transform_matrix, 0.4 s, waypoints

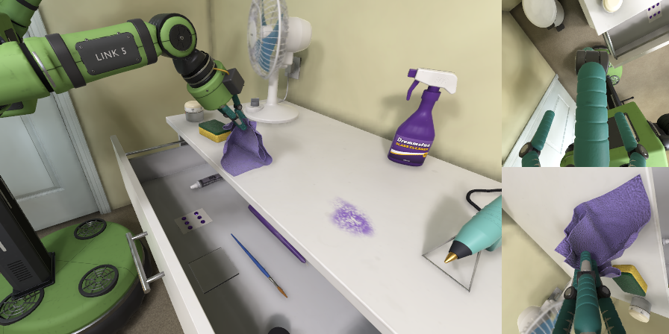R 528 -511 307, 62 3 -79, -78 -4 -62, 5. L 451 -30 562, 0 0 -100, 0 -100 0, 102. Camera 240 -963 515, 49 70 -52, 83 -56 3
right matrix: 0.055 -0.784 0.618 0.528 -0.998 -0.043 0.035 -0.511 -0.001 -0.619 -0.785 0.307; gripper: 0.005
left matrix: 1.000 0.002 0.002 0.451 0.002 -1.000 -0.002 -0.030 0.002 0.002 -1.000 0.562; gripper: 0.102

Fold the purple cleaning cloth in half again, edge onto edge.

right matrix: 0.064 -0.772 0.632 0.516 -0.998 -0.047 0.044 -0.508 -0.005 -0.633 -0.774 0.298
left matrix: 1.000 0.002 0.001 0.452 0.002 -1.000 -0.002 -0.030 0.001 0.002 -1.000 0.561
